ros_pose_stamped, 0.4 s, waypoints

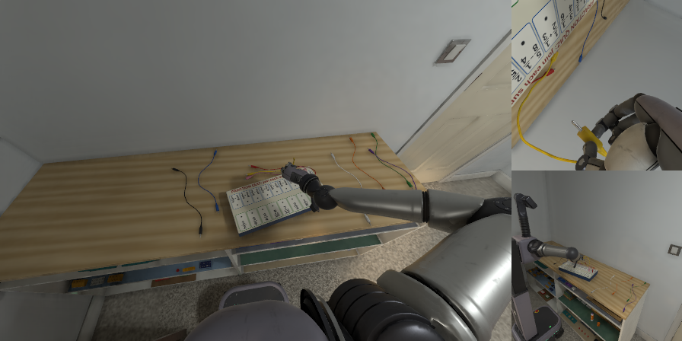R 510 -206 166, 85 -32 -43, 37 93 5, 1, tips 15 28 90, 16 46 91, 6 38 53, -9 36 47. Base. Head -8 52. Camera 124 -13 674, 61 -8 -79, -14 -99 0
pose: {position: {x: 0.5103, y: -0.2058, z: 0.1662}, orientation: {x: 0.174, y: 0.826, z: -0.080, w: 0.530}}
gripper: {position: 0.0009}
thumb: {thumb_x: 0.0150, thumb_y: 0.0283, thumb_z: 0.0900}
index: {index_x: 0.0156, index_y: 0.0460, index_z: 0.0913}
middle: {middle_x: 0.0055, middle_y: 0.0376, middle_z: 0.0530}
ring: {ring_x: -0.0091, ring_y: 0.0359, ring_z: 0.0468}
base: {forward: 0.0000, left: 0.0000, turn_left: 0.000}
head: {pan: -0.140, tilt: 0.909}

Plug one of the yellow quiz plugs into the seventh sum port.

pose: {position: {x: 0.5221, y: -0.2436, z: 0.0953}, orientation: {x: 0.126, y: 0.821, z: -0.086, w: 0.550}}
gripper: {position: 0.0000}
thumb: {thumb_x: 0.0169, thumb_y: 0.0436, thumb_z: 0.0824}
index: {index_x: 0.0195, index_y: 0.0304, index_z: 0.0794}
ring: {ring_x: -0.0091, ring_y: 0.0360, ring_z: 0.0467}
base: {forward: 0.0001, left: 0.0000, turn_left: 0.000}
